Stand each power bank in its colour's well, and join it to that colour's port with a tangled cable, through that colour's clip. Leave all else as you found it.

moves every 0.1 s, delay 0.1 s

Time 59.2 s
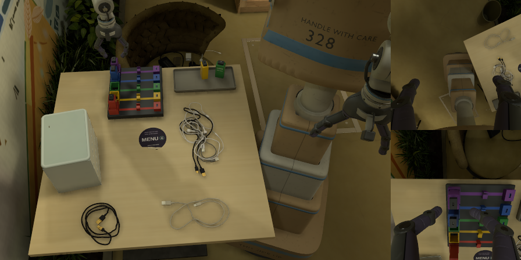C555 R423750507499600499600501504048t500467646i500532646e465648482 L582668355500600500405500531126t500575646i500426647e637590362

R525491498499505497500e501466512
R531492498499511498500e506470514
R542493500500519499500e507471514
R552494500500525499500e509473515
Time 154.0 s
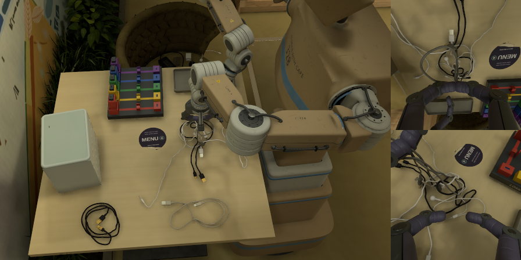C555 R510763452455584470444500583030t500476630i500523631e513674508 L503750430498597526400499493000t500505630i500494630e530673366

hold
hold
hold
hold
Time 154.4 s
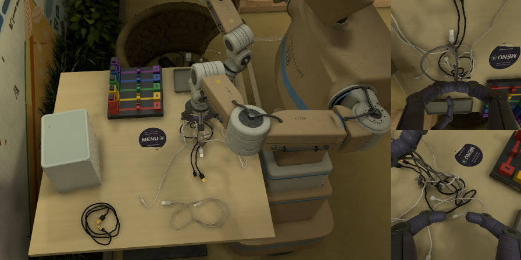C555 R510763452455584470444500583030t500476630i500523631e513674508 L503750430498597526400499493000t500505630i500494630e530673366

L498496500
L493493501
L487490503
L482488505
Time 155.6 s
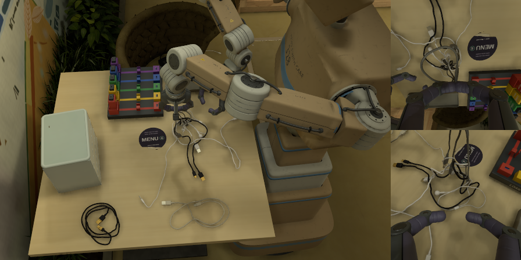C555 R510763452455584470444500583030t500476630i500523631e513674508 L484744436498597526400500494000t500505630i500494630e531669388

hold
hold
hold
hold
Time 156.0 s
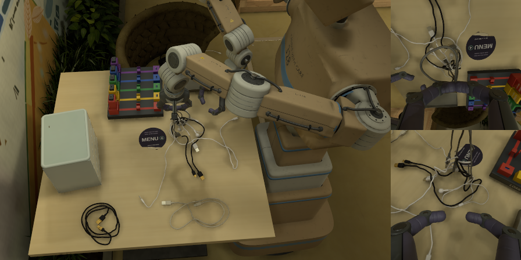C555 R510763452455584470444500583030t500476630i500523631e513674508 L483744436498597526400499494000t500505630i500494630e532669389

L503499498
hold
L503498499
hold
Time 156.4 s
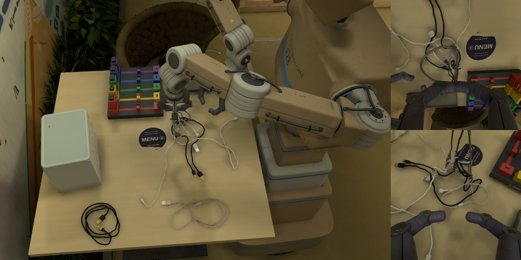C555 R510763452455584470444500583030t500476630i500523631e513674508 L484744436498597526400499494000t500505630i500494630e531669389

hold
hold
hold
hold
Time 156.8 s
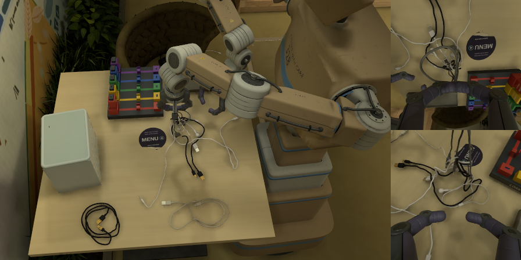C555 R510763452455584470444500583030t500476630i500523631e513674508 L484744436498597526400499494000t500505630i500494630e531669389

hold
hold
hold
L503499499500506501500
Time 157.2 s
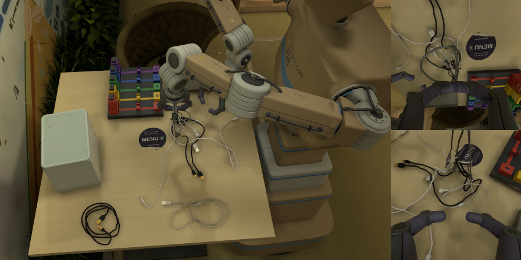C555 R510763452455584470444500583030t500476630i500523631e513674508 L484744436498597526400499494000t500505630i500494630e531669389

L502499499500513503500
L501498500500521506500
L502498500499529508500
L502498500499533509500
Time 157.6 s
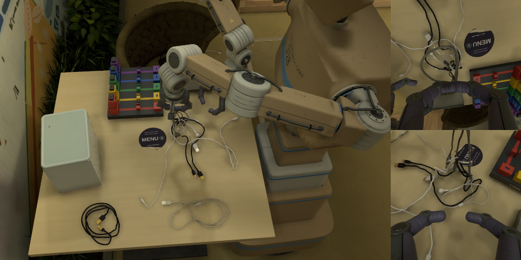C555 R510763452455584470444500583030t500476630i500523631e513674508 L484744436498597526401495512000t500505630i500494630e532668389

L501498501499534509500
L501498501499535510500
L501498500500535510500
L501498500500535509500
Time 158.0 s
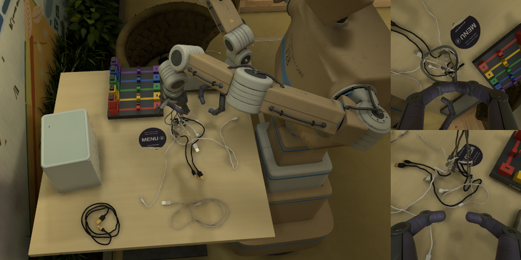C555 R510763452455584470444500583030t500476630i500523631e513674508 L483744437498597525422483560000t500505630i500494630e532665389

L501498500499535509500
L501498501499534510500
L501498501499534510500
L501498500499534509500
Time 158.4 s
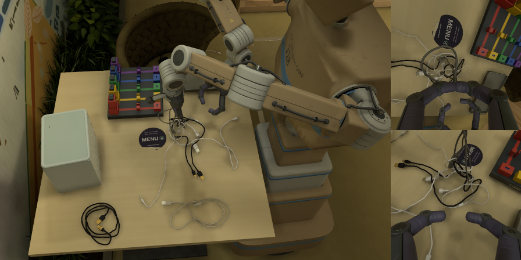C555 R510763452455584470444500583030t500476630i500523631e513674508 L483744437498597526465475591000t500505630i500494630e533662389

L501498500499532508500
L501499500500524507500
L501498500500516505500
L501498499500508502500
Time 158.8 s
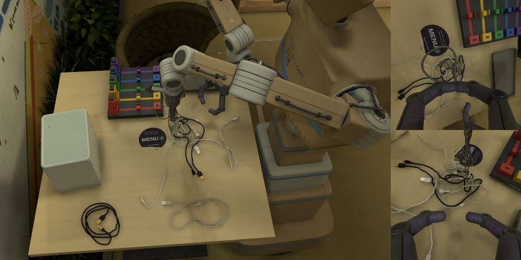C555 R510763452455584470444500583030t500476630i500523631e513674508 L483744438498597525509475596000t500505630i500495630e534659389

hold
hold
hold
hold
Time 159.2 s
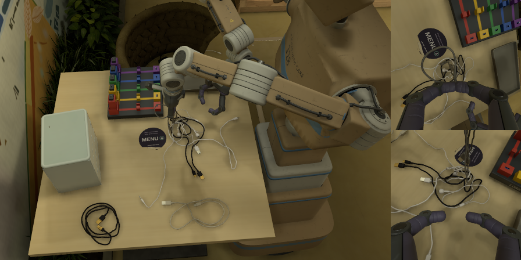C555 R510763452455584470444500583030t500476630i500523631e513674508 L483743438498597526520475595000t500505630i500495630e534659390

hold
hold
hold
hold
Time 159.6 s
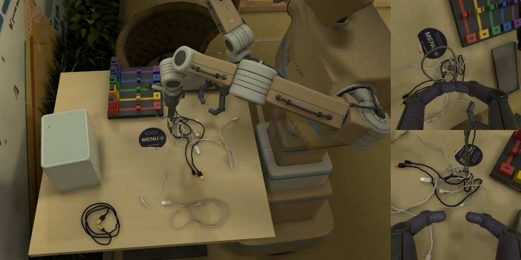C555 R510763452455584470444500583030t500476630i500523631e513674508 L483743438498597526519475595000t500505630i500495630e534659390

hold
hold
hold
hold
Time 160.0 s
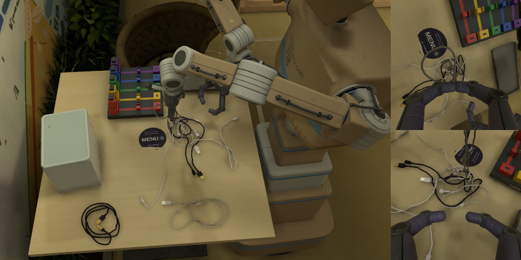C555 R510763452455584470444500583030t500476630i500523631e513674508 L483743438498597526519475595000t500505630i500495630e534659390

hold
hold
L497498501502500504500
L492498504505499508500
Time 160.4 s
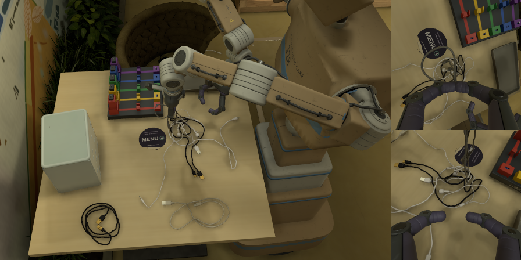C555 R510763452455584470444500583030t500476630i500523631e513674508 L483743438498597526519475595000t500505630i500495630e534659390

L488497506508497513500
L484497507511496516500
L482498509511496516500
L482502511509496513500
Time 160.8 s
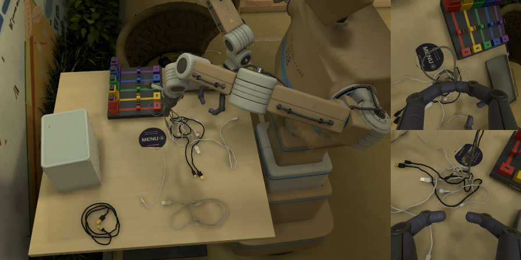C555 R510763452455584470444500583030t500476630i500523631e513674508 L476743441481591536521468592000t500505630i500495630e533659381

L484509512505498508500
L486514510
L491517502e496523508
L495516491e496522496
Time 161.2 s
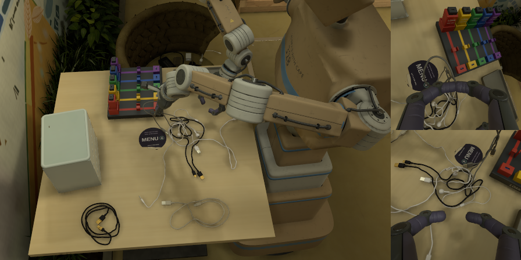C555 R510763452455584470444500583030t500476630i500523631e513674508 L469747446469585543522463590000t500505630i500495630e531665382

L498514482
L499512476
L499511475
L497511477
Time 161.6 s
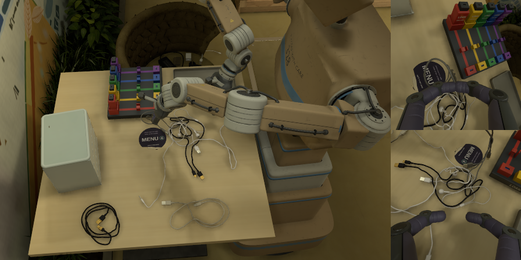C555 R510763452455584470444500583030t500476630i500523631e513674508 L466754440469585543522463590000t500505630i500495630e530671377

L493513480
L489516483
L487517487
L488519489
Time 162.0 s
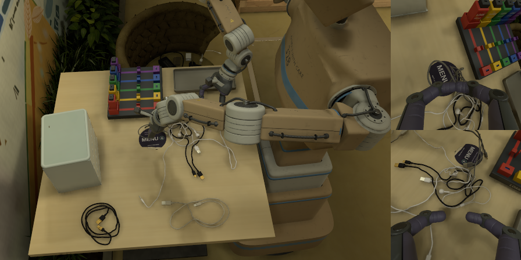C555 R510763452455584470444500583030t500476630i500523631e513674508 L462760431469585543522463590000t500505630i500495630e529676373

L491521491
L494522494e503532515
L496519497
L499513498
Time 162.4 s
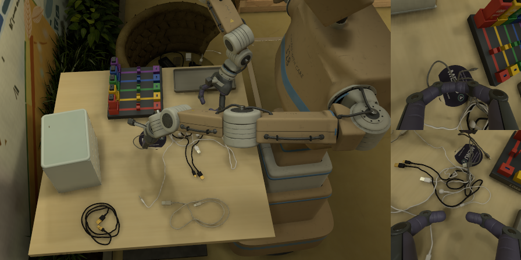C555 R510763452455584470444500583030t500476630i500523631e513674508 L457770427469585543523463590000t500505630i500495630e529687378

L500505499
hold
hold
hold
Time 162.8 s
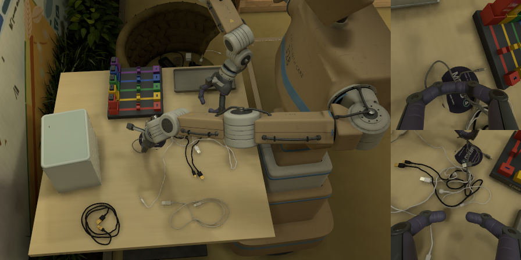C555 R510763452455584470444500583030t500476630i500523631e513674508 L456774427469585543522463590000t500505630i500495630e530692381

hold
hold
hold
hold
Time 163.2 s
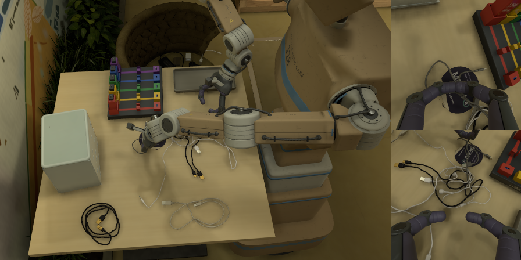C555 R510763452455584470444500583030t500476630i500523631e513674508 L456774427469585543522463590000t500505630i500495630e530692381

hold
hold
hold
hold
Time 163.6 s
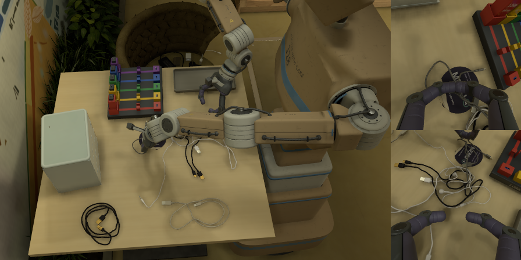C555 R510763452455584470444500583030t500476630i500523631e513674508 L456774427469585543522463590000t500505630i500495630e530692381

L504502499
L504507498
L504510498
L504509499
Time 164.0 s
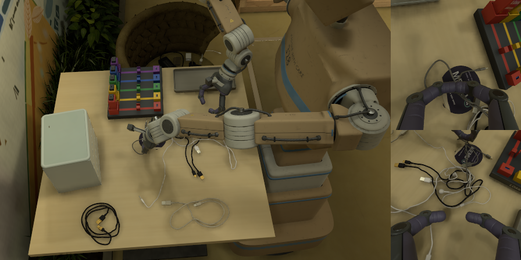C555 R510763452455584470444500583030t500476630i500523631e513674508 L456775427469585543522463590000t500505630i500495630e531694381

L504504499
L503500499
hold
hold
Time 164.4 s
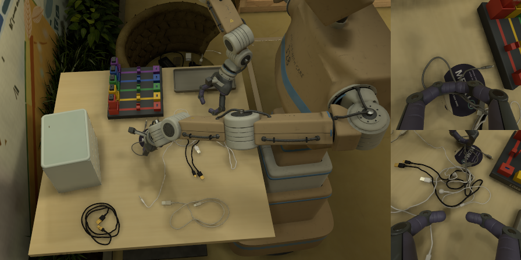C555 R510763452455584470444500583030t500476630i500523631e513674508 L457779426469585543522463590000t500505630i500495630e531696383

hold
hold
hold
hold
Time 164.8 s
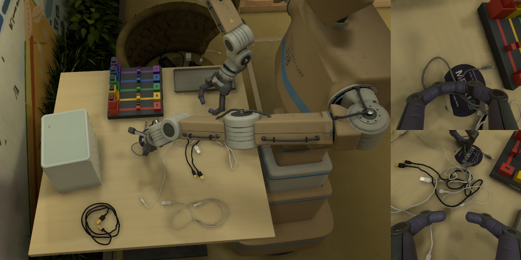C555 R510763452455584470444500583030t500476630i500523631e513674508 L457779426469585543522463590000t500505630i500495630e531696383

Lt500482484i500528474
Lt500497494i500511490
Lt500513500i500489499
Lt500519502i500481501
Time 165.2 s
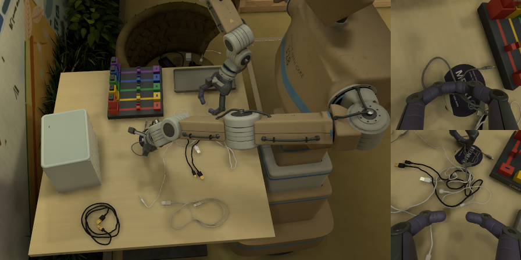C555 R510763452455584470444500583030t500476630i500523631e513674508 L457779426469585543522463590000t500506629i500495630e531696383

Lt500520504i500478502
Lt500511501i500486501
Lt500503499i500495500
Lt500499498
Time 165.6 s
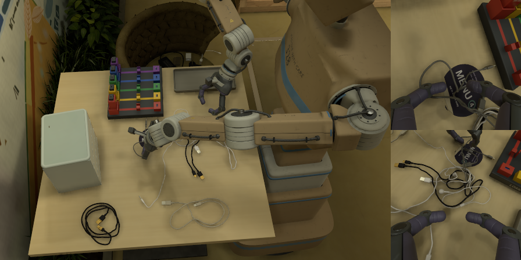C555 R510763452455584470444500583030t500476630i500523631e513674508 L457779426469585543522463590034t500526631i500476630e531696383

Lt500498499i500501500
Lt500499500
hold
hold
hold
